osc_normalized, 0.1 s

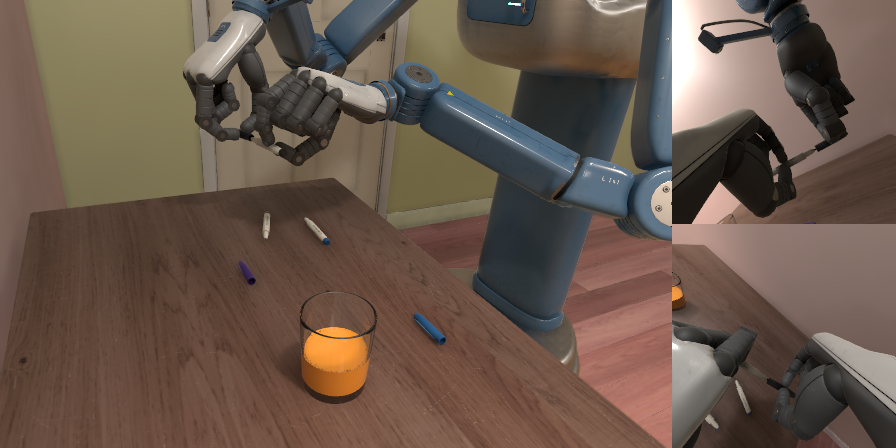R 726 11 154, -19 5 -98, 97 16 -18, 0, tips 25 53 154, 26 79 157, 9 64 89, -15 61 80, -31 59 72. L 716 113 163, 74 7 -67, -66 -13 -74, 0, tips 24 -52 154, 27 -78 157, 9 -64 89, -15 -61 80, -31 -59 72. Camera 983 772 394, -46 -77 -44, -87 49 6

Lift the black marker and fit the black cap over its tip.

[0.000, 0.007, -0.001, 0.000, 0.000, 0.000, 0.99, 0.000, 0.000, 0.000, 0.000, -0.008, -0.006, 0.000, 0.000, 0.000, 0.000, 0.000, 0.000, 0.000, 0.000, 0.000, 0.000, 0.000, 0.000, 0.000, 0.000, 0.000, 1.00, 0.000, 0.000, 0.000, 0.000, 0.000, 0.000, 0.000, 0.000, 0.000, 0.000, 0.000, 0.000, 0.000, 0.000, 0.000]
